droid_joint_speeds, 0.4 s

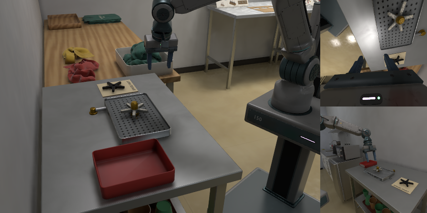R joints 3 28 -43 92 2 64 77, 452 -348 183, -16 -26 -95, 86 -51 -1, 62. Torso joints 481. Camera 1133 405 561, -59 -65 -48, -74 67 0

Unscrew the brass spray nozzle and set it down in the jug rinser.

[0.06, 0.40, -0.18, -0.50, 0.69, 0.33, 1.51, 0.51, 0.000]
